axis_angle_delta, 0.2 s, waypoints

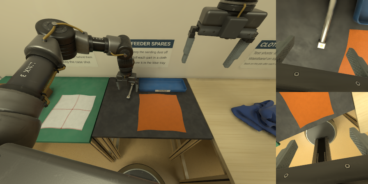R 440 -125 406, 0 0 -100, 0 -100 0, 110. L 580 180 79, 1 0 -100, 3 -100 0, 110. Camera 127 16 570, 66 14 -74, 21 -98 0

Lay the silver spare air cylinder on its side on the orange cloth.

right position: 0.0 0.0 0.0; rotation: -0.08 -0.08 0.99 0.1
left position: 0.6 -0.1 -0.4; gripper: 7.0
